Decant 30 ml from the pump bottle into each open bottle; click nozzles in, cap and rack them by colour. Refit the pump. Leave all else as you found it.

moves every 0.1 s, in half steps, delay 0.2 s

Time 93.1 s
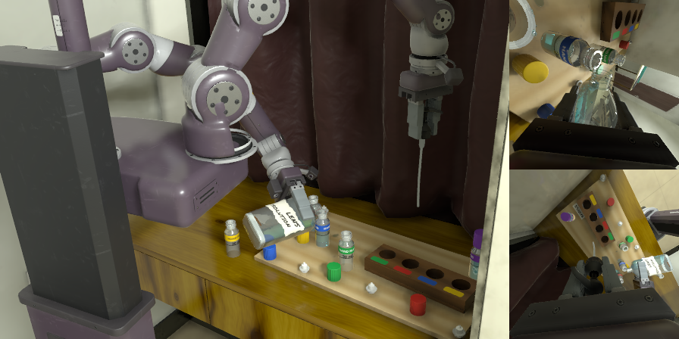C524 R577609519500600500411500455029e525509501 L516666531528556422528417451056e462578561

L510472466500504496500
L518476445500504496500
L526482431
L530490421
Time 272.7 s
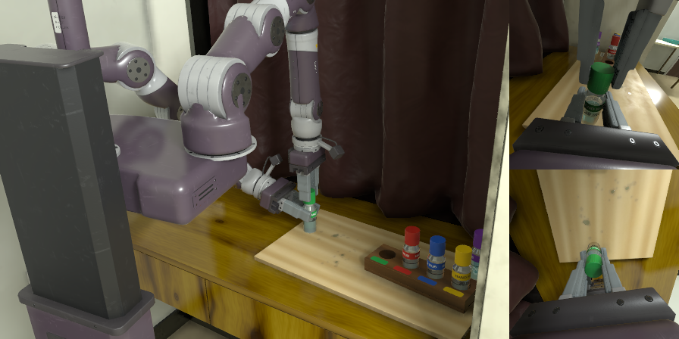C524 R522665563500600500430500429029e514539550 L525676559580525445443500418033e446605569

R498502497497612499500
R497502495497612499500
R497502495497612499500
R497502495497612499500
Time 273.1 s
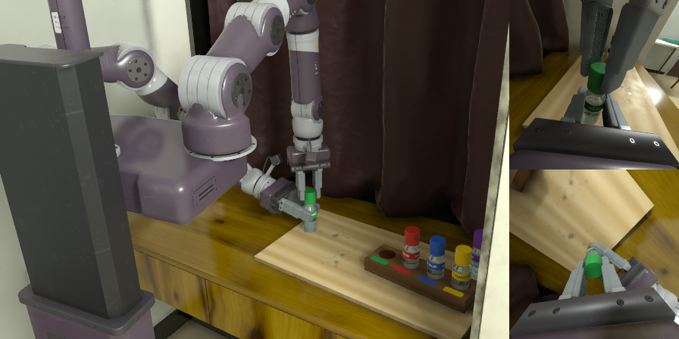C524 R522665564500600500400500492029e514540550 L525676559579526445443500418033e446605569

R497502495497612499500
R497502495497614499500
R495502496497614499500
R495502496499612498500
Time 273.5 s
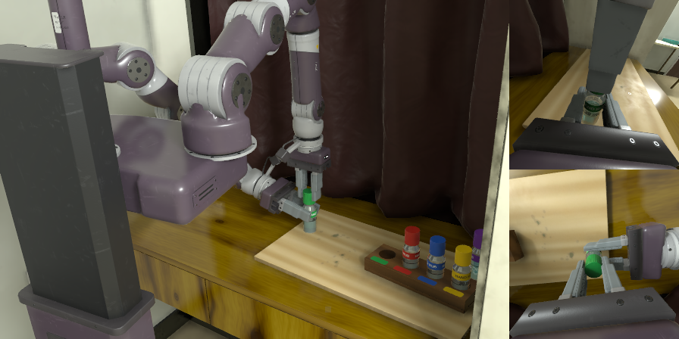C524 R522665564500600500425500566029e515540550 L525676559580525445443500418033e446605569

R495502496500612500500
R495502496498612501500
R495502496498612501500
R496502498498612501500
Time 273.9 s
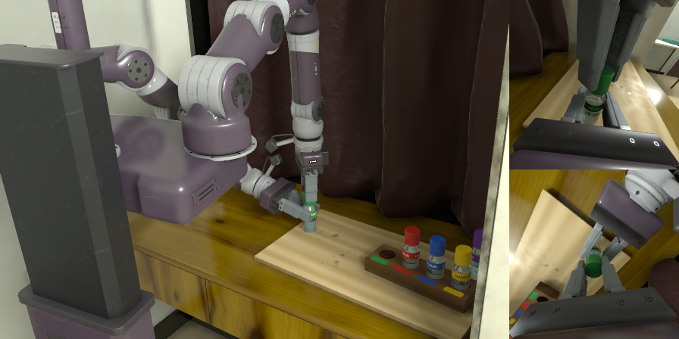C524 R522665563500600501507499600029e515540550 L525676559579525445443500418033e446605569

R496502498498612501500
R496502498498612501500
R496502498498614501500
R496502498499614498500
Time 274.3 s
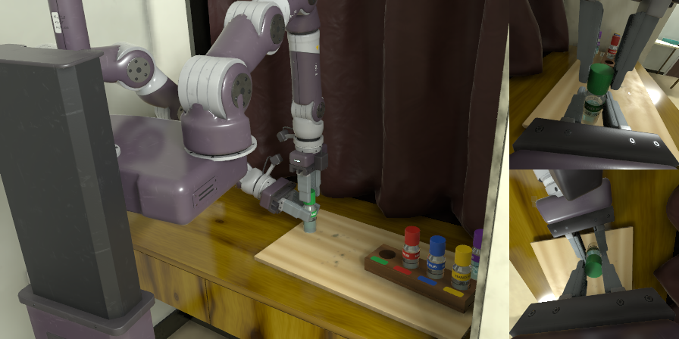C524 R522665563500600501570500572029e515540550 L525676559579526445443499418033e446605569

R496502498499610498500
R496502498498594501500
R497502499498574501500
R497502499500542500500
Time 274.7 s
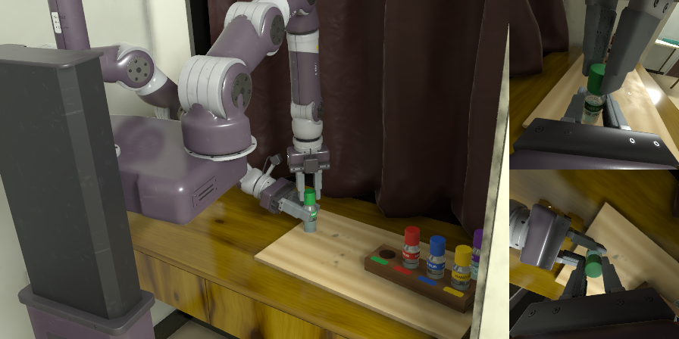C524 R522665563500600501600500500029e515540550 L525676559579526445443499418033e446605569

R497502499500516500510
hold
hold
hold
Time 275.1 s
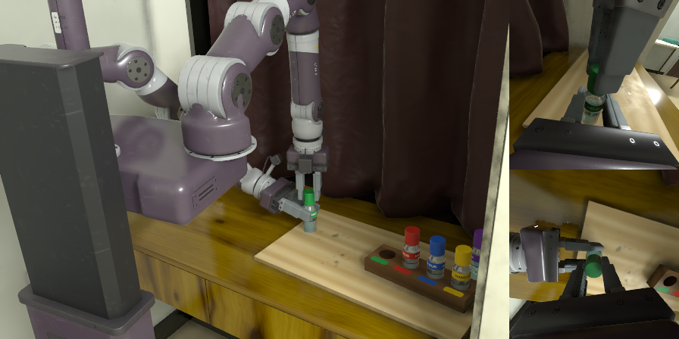C524 R522666563500600501597500475039e515540550 L525676559579526445443499418033e446605569

R496498498500496500500
R496498498500474500500
R497498499500446500500
R498498501500420500500
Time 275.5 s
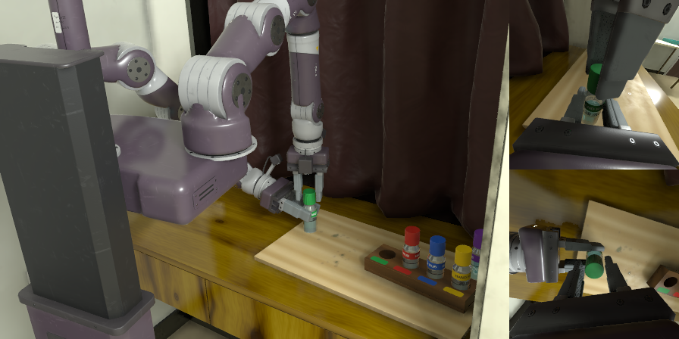C524 R522666563500600501597500478039e515540550 L525676559579526445443500418033e446605569

R499498498500402500500
R499498498501394502500
R497498499501392502500
R497498499501392502500
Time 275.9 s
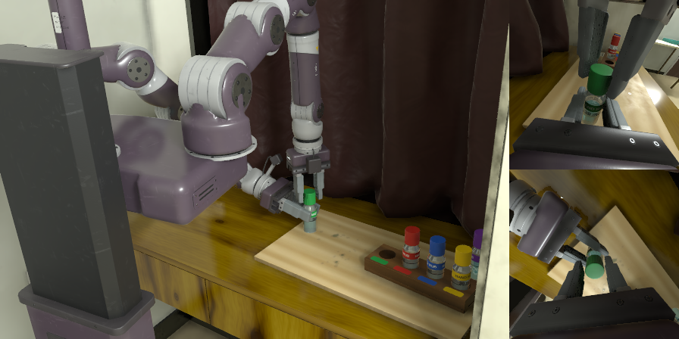C524 R522666563500600500589500546039e515540550 L525676559579526445443500418033e446605569

R497498499500392500500
R499498498500392500500
R496498498500390500500
R497496499501390502500
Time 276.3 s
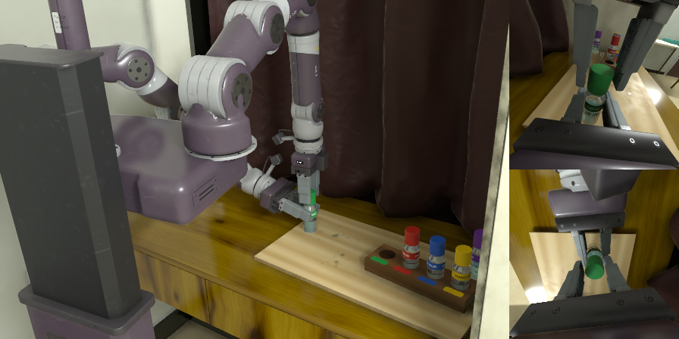C524 R522666563500600500530500595039e515540550 L525676559579526445443500418033e446605569

R497496499501392502500
R499498498500392500500
R499500498500392500500
R497498499500392500500
